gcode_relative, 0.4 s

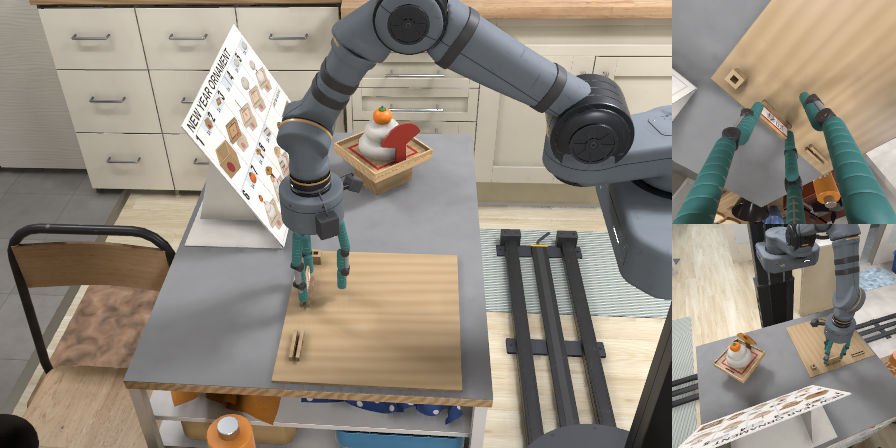R 605 29 38, 1 0 -100, -100 0 -1, 66. Camera 437 951 892, 11 -78 -62, -99 -10 -5

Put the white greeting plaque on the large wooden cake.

G91 G1 X-0.2 Y-1.1 Z13.0 A0.0 B0.0 C0.0 S62.5
